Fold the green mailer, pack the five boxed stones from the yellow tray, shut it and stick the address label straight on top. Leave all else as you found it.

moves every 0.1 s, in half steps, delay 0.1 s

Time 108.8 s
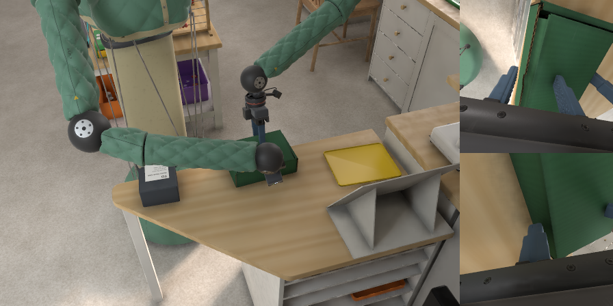C544 R524758491511583554475450583000e394691476 L515751525506597479528478407056e602639603

R472450454 L498514504511500502500
R461442454 L497512502
R455446465 L498510501
R463458476
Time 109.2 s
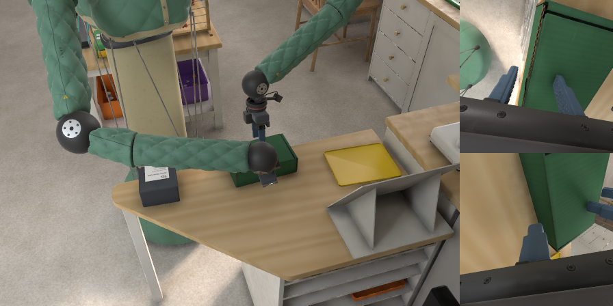C544 R518748482511584554475450583000e388687471 L515754525504599485529484406056e601639600

R479472485
R490486495
hold
hold
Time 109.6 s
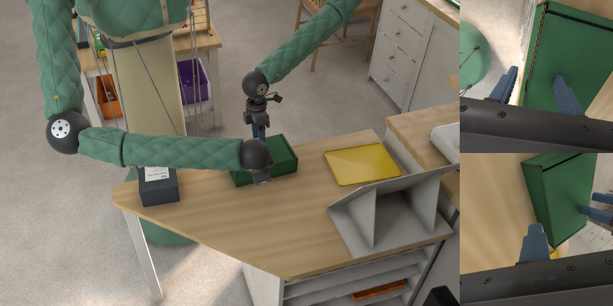C544 R514744480511584554475450583000e383685468 L515754525504599485529484406056e601640600

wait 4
R497498502
hold
hold
R496494501 L498498501
R487486499 L501488502
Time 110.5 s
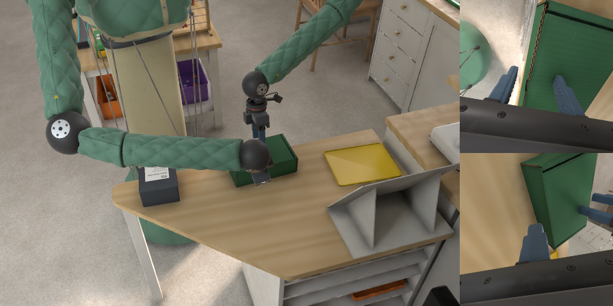C544 R514744480511583554475450583000e383685468 L515754525504599485529484406056e601640600

R475478497 L505472504
R453472502495500496500 L511446502
R436470511488502493530e433490484 L518426498501500502500
R424476519475502488500 L529430479506500506500
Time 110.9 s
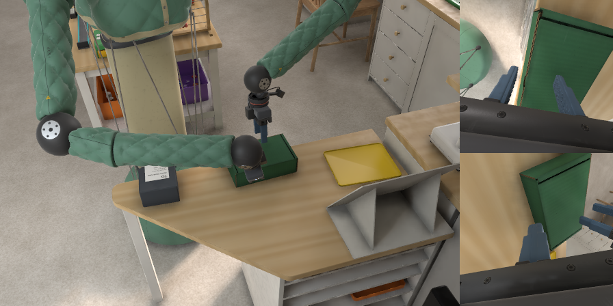C544 R508740480512585552474452584000e377685467 L517747525504599485529484406056e602637603

R419482526464502481500 L538446459512500511460
R405488533454504477500 L543462441514500515460e503458475
R395488537451504477500 L539474439514500515460e500472471
R389488541450502478500 L532482450512502511468e498482471
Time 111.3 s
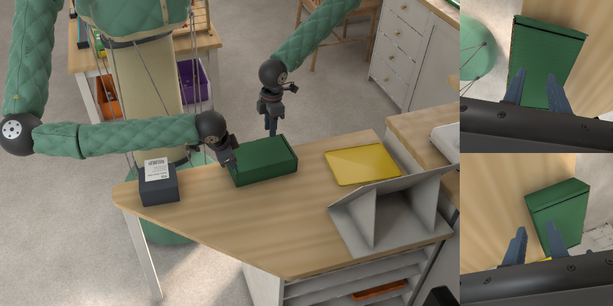C544 R490737485525593526472481594030e353682465 L525737516496600493530494405021e604627604

R390486540451502479500 L519488471507502507500
R387488543449504481500 L510492486502500503500
R385488544448504482500
R387488543449504483500
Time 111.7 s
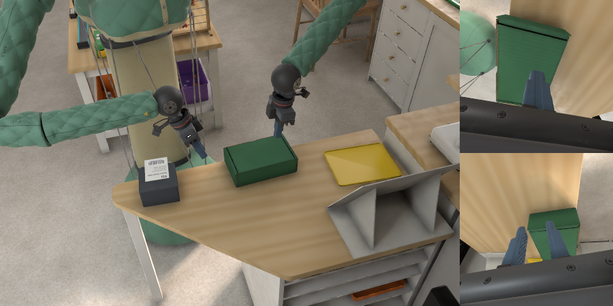C544 R467734494539592491474520595030e326681470 L530735511491600497529500404000e604624601

R389488541448504486500
R389488539446504487500 L497498499
R389488539446506487500
R402492533447506489500
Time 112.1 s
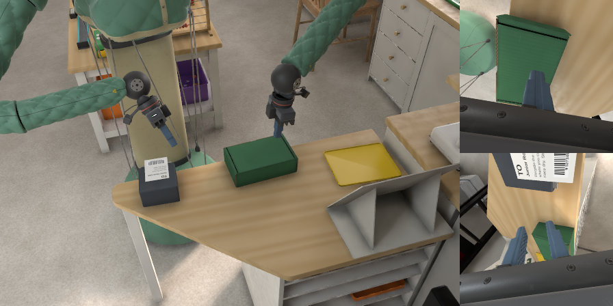C544 R444731502547578458480555581030e302682482 L529735511491600497529500404000e604624601

R417498530449508491500
R433510525455508493500
R444522520463506495500
R463532512473504496500
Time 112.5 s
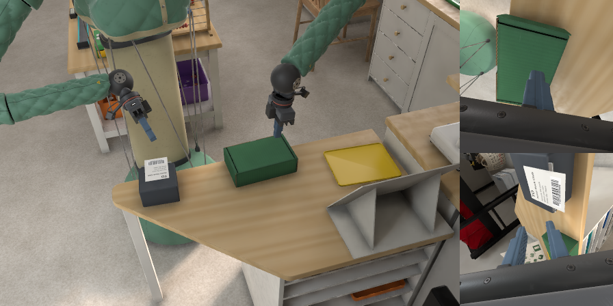C544 R428732508549557434488580559030e286684496 L529735511491600497529500404000e604624601

R481532508479504497500e499516517
R497518502
hold
R498500501
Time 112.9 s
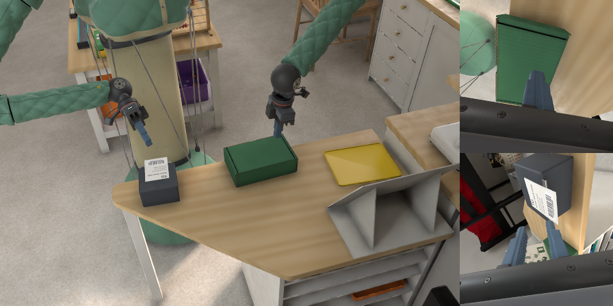C544 R424737509549547427491586549030e284687501 L529735511491600497529500404000e604624601

hold
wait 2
R500500500 L499498503
hold
hold
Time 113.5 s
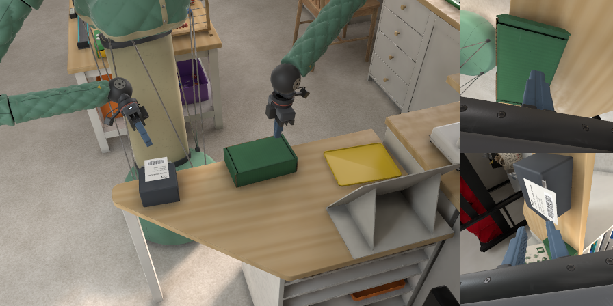C544 R424737509548547427491586550030e284687502 L529735511491600497529500404000e604624601

hold
R498510501492500498500
R497522502483500496500
R495540503475500495500
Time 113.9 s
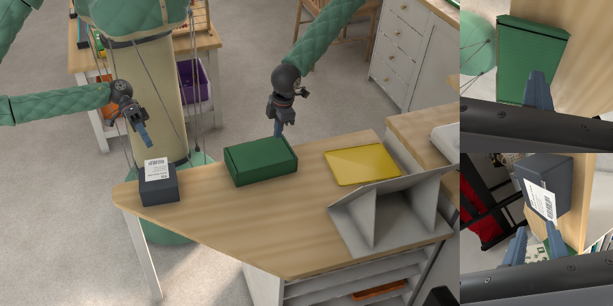C544 R424739509549544425491588546030e284687502 L529735511491600497529500404000e604624601

R497548502470500494500
R500546500470500494500e522530512
R505530492478500495500
R510514482
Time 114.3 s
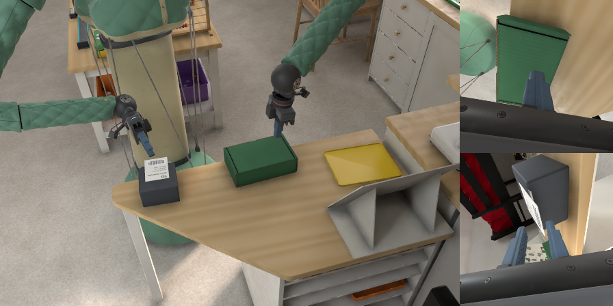C544 R424747509550528418494595530030e287693506 L529735511491600497529500404000e604624601

R512506475
R512500475
R511498481
hold
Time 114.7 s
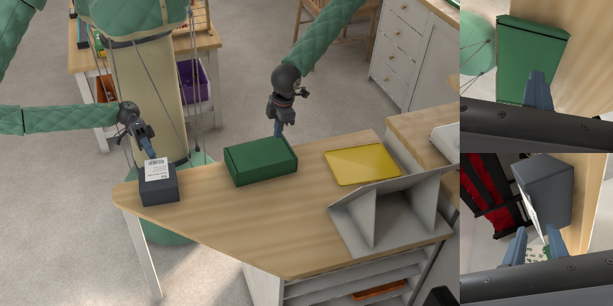C544 R427750504550525417495596526030e289694505 L529735511491600497529500404000e604624601

R501498497
hold
R498498501498500501470
hold
hold
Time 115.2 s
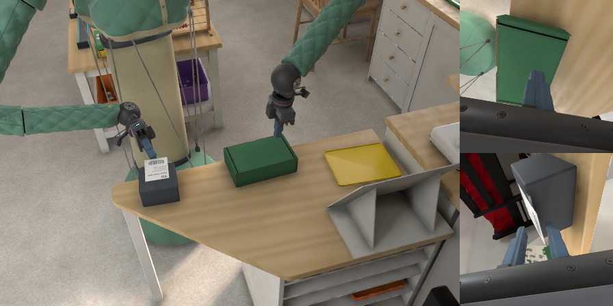C544 R428750503550525417495597526026e290694504 L529735511491600497529500404000e604624601

hold
hold
R498500501502500499500
hold
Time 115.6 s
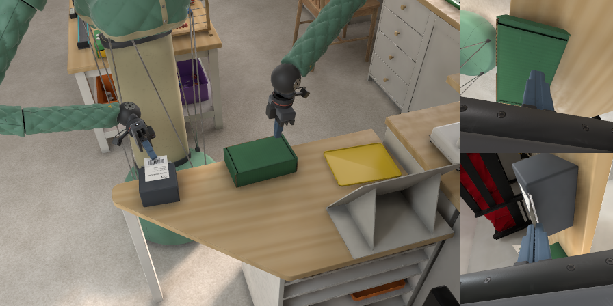C544 R428749503550524417495597525000e290695505 L529735511491600497529500404000e604624601

hold
R499488506
R498472508
R500452514e498492489
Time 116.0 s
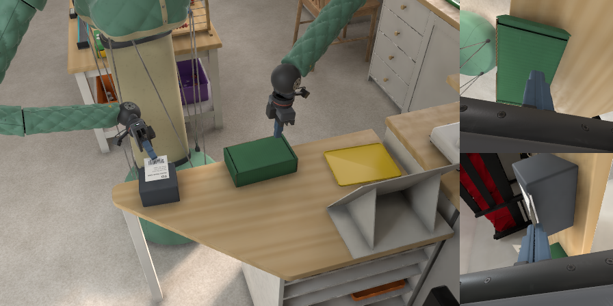C544 R428749503550524417495597525000e290695505 L529735511491600497529500404000e604624601

R507442515e504494488
R529446515501498502500e523508488
R553462516503498501500e546524489
R585476517504496499500e573544488
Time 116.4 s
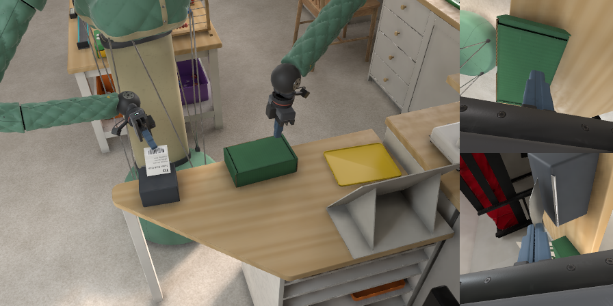C544 R430739506550525417495596526000e291694503 L529735511491600497529500404000e604624601

R605486515506496501500e595554488
R617492515506496501500e607556488
R620492515506494501500e612552489
R621492517508494502500e614548492
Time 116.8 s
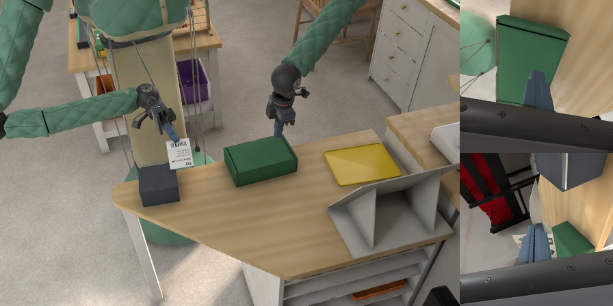C544 R447736508552528419494596529000e309705501 L529735511491600497529500404000e604624601

R622490516508494502500e618542495
R621492517507494500500e619536496
R615492516506494501500e615530497
R617490515507494503500e617524500
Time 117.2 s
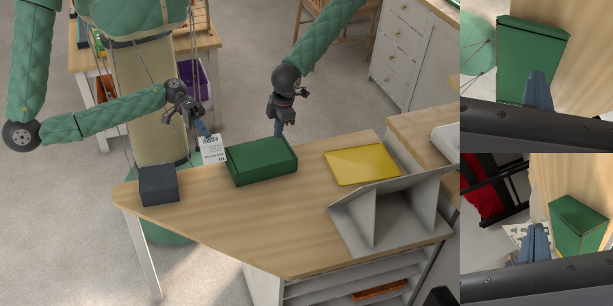C544 R477734512555533423491594534000e332714501 L530735511491600497529500404000e604624601

R614492514508496502500e614518502
R604496513507496500500e603514505
R584504512507496500500e581510504
R555524507508496502500
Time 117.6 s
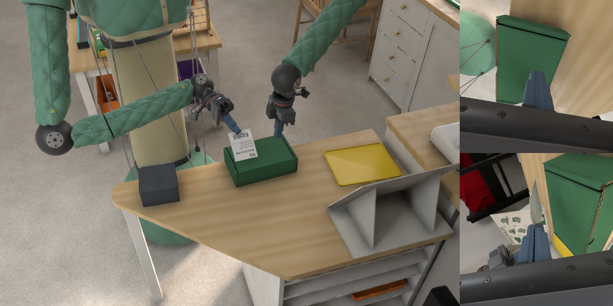C544 R501734514557537426489592538000e355719502 L530735511491600497529500404000e604624601

R528542503507498503500
R504546507
R496538512
R492534517
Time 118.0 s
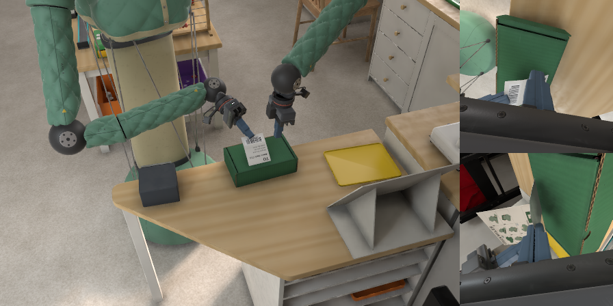C544 R509741515557541429487590541000e362721505 L529735511491600497529500404000e604624601

R493532514
R495526510e502500503
R496520505502500499500
R498510504
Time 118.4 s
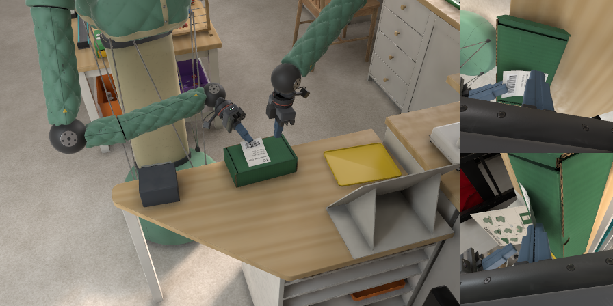C544 R508748518557541429487590541000e361722507 L530735511491600497529500404000e604624601

R497504502
hold
hold
hold
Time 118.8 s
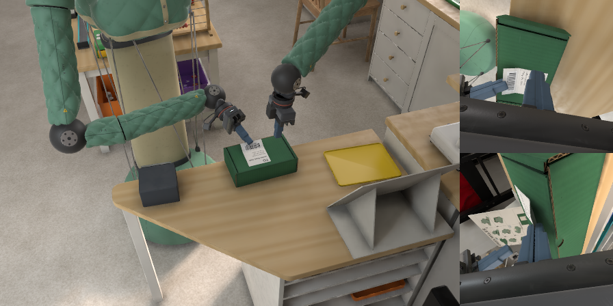C544 R508750518557541429487590542000e361722508 L529735511491600497529500404000e604624601

hold
R496496501
hold
hold
hold
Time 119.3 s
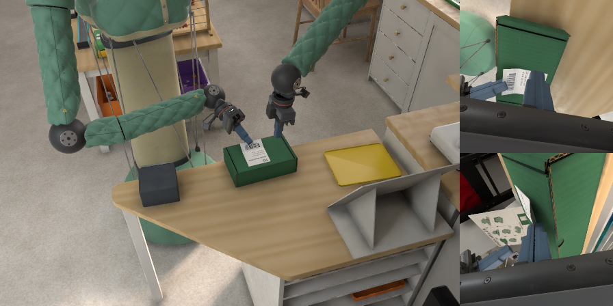C544 R508749518558541429487590542000e361722507 L529735511491600497529500404000e604624601

L484506498
L466516496499500498500
L440530489499500496500
L422540486498498494500
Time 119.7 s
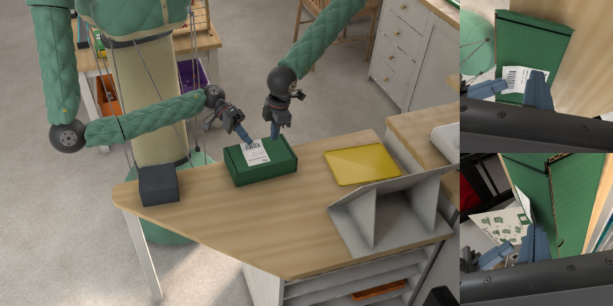C544 R508749518557541429487590542000e361722507 L527737510492600497529500404000e603626598

L425546487498498494500e472542428
L442546492497500495500e475538443
L467542497
L485536503
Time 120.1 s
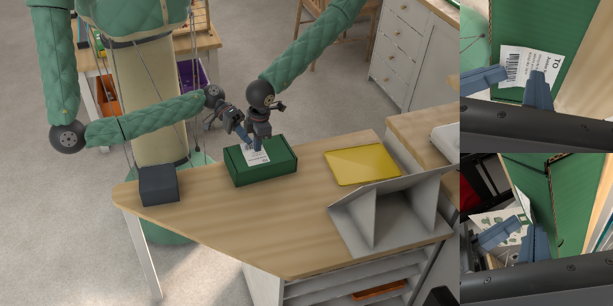C544 R508749518557541429487590542000e361722507 L513746507495600496530497405000e598634585

L494528502
R498496501500500500513 L496520501
R497492499500498500500
R498488497
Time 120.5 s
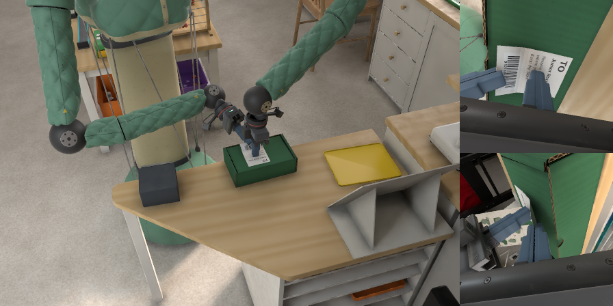C544 R508750518557542429487590542000e361722507 L511753508496600495530497405000e597638583

R498488497 L498506501
R497494502 L498502501
R494494513
R490494525
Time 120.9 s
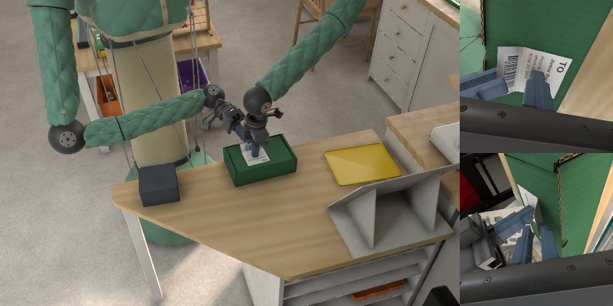C544 R508749518558541430487590542013e360722507 L511753508496600496530497405000e597638583

R484490534
R480488535
R469472530506500501500e487498499
R456450524511500502500e476492489 L498500501
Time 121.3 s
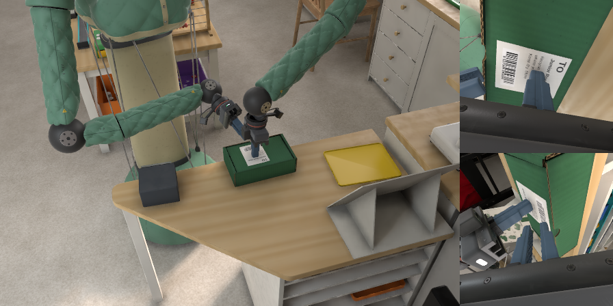C544 R504747525558542430487590542013e359724510 L511753508496600495530497405000e596639583

R438426519516500506500e461488485 L497490507501500494500
R422410520520500506540e452488486 L495480510503500491532
R415406512524500508540e448482482 L493476512502500492500
R418414503524500508540e453480478 L493482512
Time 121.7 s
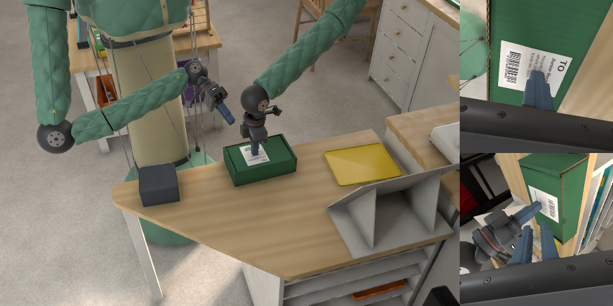C544 R493734528557551435484584552013e351722507 L511752508499600496530497405000e596638582

R438434500520500506536
R458458498512500504500 L499500503
R482480498507502503500 L500508500
R493492500 L498514501
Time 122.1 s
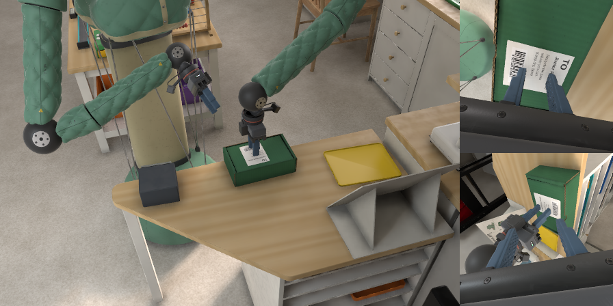C544 R480720528554562444480575563060e343719504 L510750510500600496530497405032e597637582

L498516501
L497514502
hold
hold
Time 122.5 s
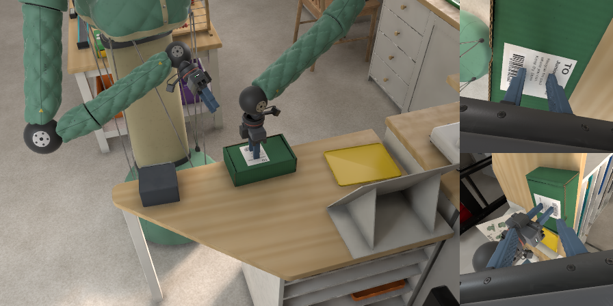C544 R480719528553563444480574564060e343719505 L511754510501600497530497405032e596639582

L496490501
L496478501500500500538
L498476501
L498482501
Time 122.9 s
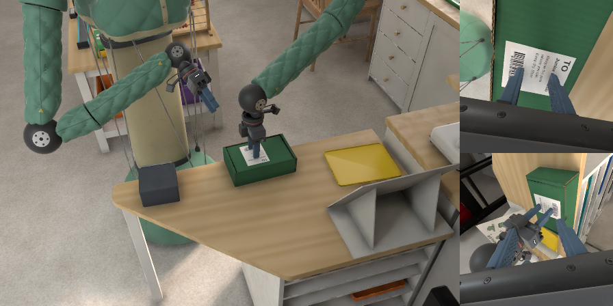C544 R480719528553563444480574564060e343719505 L510751510501600496530496405049e596638582

L498492501
L498500501
L498508501
L498512501
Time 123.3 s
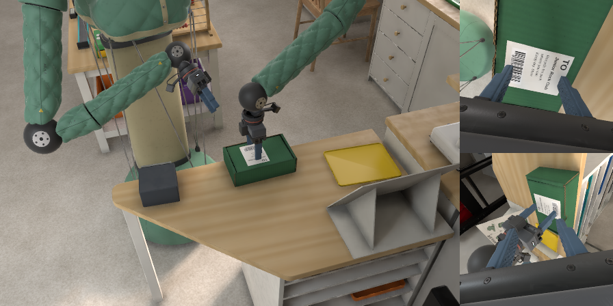C544 R480719528553563444480574564060e343719505 L510750510501600497530496405070e597637582

L498514501e494504487
L497514502
L496508501
hold
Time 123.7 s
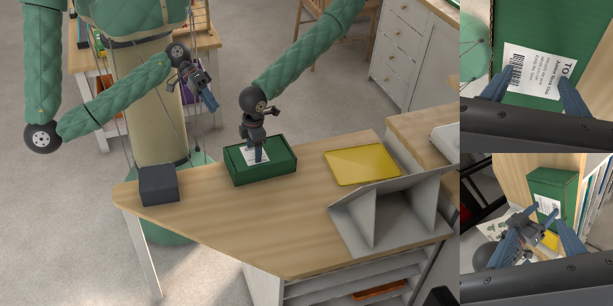C544 R480719528553563444480574564060e343719505 L510754510501600496530496405070e596638581

hold
L497488502
L499470503
L507436503
L520412509
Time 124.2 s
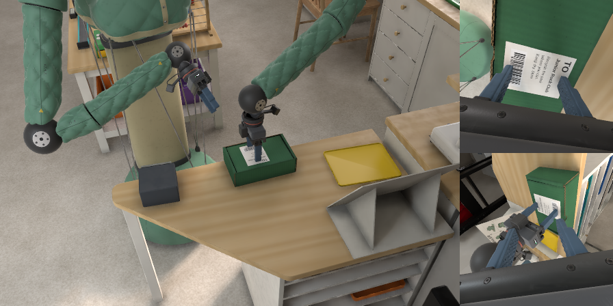C544 R480719528553563444480574564060e343719505 L510751510501600497530497405070e596637582

L547412517
L577424526502500499530e534438574
L597436532
L600442533
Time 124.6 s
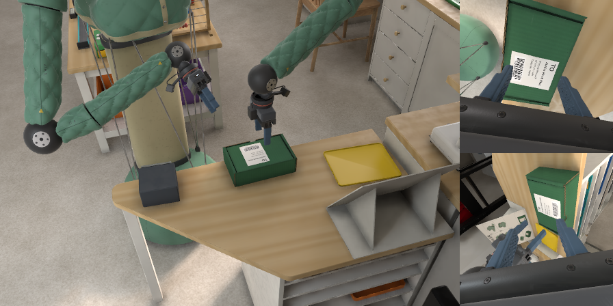C544 R480719528553563444480574564060e343719505 L518736512501600496530496405070e602626593

L597450532
L588452529
L564464521e509476561
L536476512e505484533
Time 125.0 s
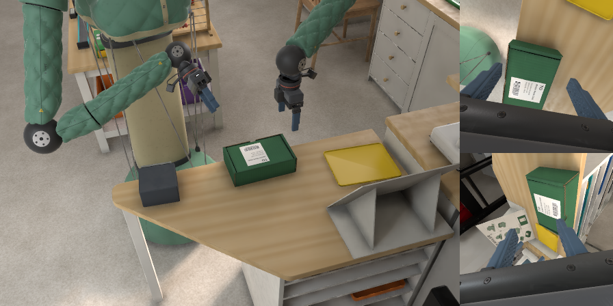C544 R480719528553563444480574564060e343719504 L541724519501600497530497405100e607618615

L516490506e502492511
L504496502e501498497
hold
hold
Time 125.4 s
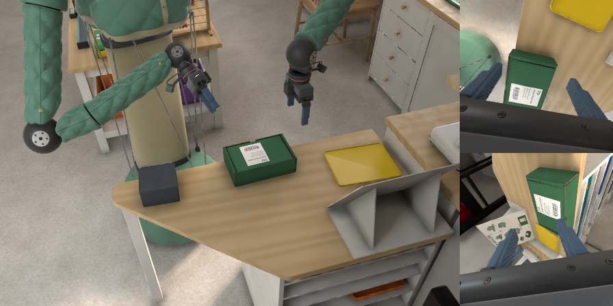C544 R480719528553563444480574564060e342719504 L546721521501600497530497405100e608615619

hold
hold
hold
hold
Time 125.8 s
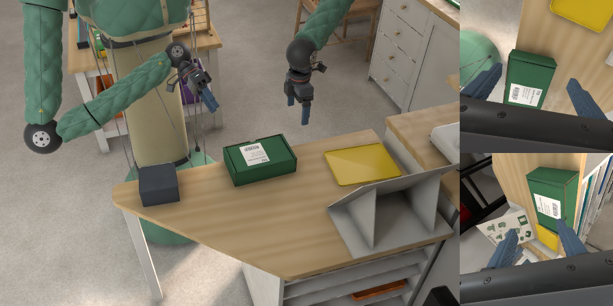C544 R480719528553563444480574564060e343719504 L546721521501600497530497405100e608615619

hold
hold
hold
hold
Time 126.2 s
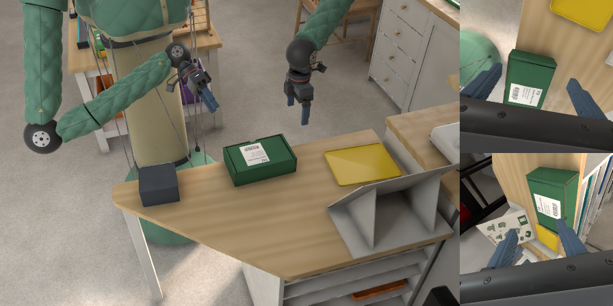C544 R480719528553563444480574564060e343719504 L546721521501600497530497405100e608615619

done
